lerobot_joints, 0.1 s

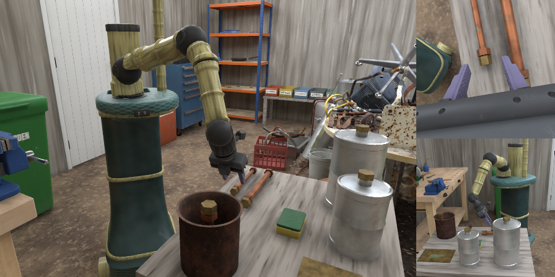R joints -33 68 -15 84 -125 -57 -152, 488 308 72, -36 37 -86, 70 71 0, 53. Torso joints 691. Camera 1297 -24 500, -91 27 -31, 29 96 0
{"j1.pos": -33.2, "j2.pos": 68.4, "j3.pos": -15.2, "j4.pos": 83.6, "j5.pos": -124.8, "j6.pos": -56.7, "j7.pos": -152.2, "grip.pos": 49, "t1.pos": 691.4}

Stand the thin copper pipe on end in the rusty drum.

{"j1.pos": -33.4, "j2.pos": 68.9, "j3.pos": -14.9, "j4.pos": 83.6, "j5.pos": -124.5, "j6.pos": -56.0, "j7.pos": -152.4, "grip.pos": 49, "t1.pos": 691.3}
